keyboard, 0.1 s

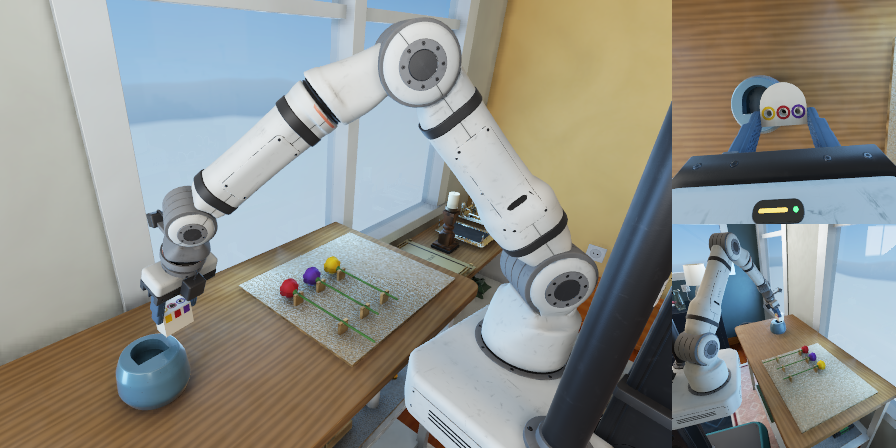R -271 448 566, -31 92 23, 59 0 80, 56. Camera 616, 2 43 90, 100 -4 0

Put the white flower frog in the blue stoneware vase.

> a8 f2 s8 x14
